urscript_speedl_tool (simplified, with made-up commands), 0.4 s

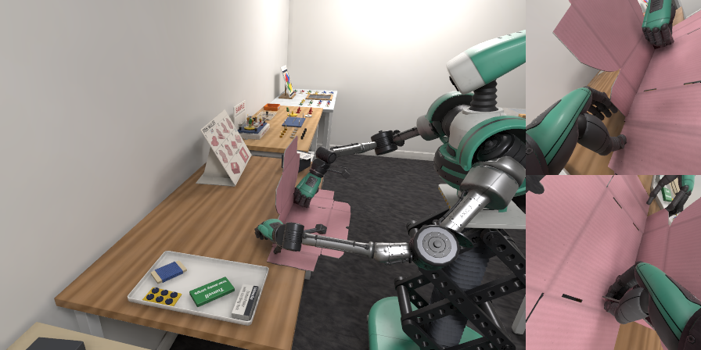R 179 642 1166, -14 92 36, -52 24 -82, 0, tips 15 34 124, 21 46 122, 5 46 123, -12 46 120, -27 48 109. L 38 627 882, -13 92 37, 33 39 -86, 42, tips 15 -18 125, 21 -75 125, 4 -75 125, -13 -76 121, -28 -78 109. Base. Camera 1437, 0 40 92, 100 -1 0

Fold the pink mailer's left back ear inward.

right: speedl(in_tool([0.000, 0.000, 0.000, 0.00, 0.00, 0.00]), a=5)
right: rq_move(255)
right: set_thumb([0.000, 0.000, 0.000])
right: set_index([0.000, 0.000, 0.000])
right: set_middle([0.000, 0.000, 0.000])
right: set_ring([0.000, 0.000, 0.000])
right: set_little([0.000, 0.000, 0.000])
left: speedl(in_tool([0.120, 0.043, -0.011, 0.00, -0.03, -0.09]), a=5)
left: rq_move(142)
left: set_thumb([0.000, 0.000, 0.000])
left: set_index([0.000, 0.000, 0.000])
left: set_middle([0.000, 0.000, 0.000])
left: set_ring([0.000, 0.000, 0.000])
left: set_little([0.000, 0.000, 0.000])
set_base([0.000, 0.000, 0.000])
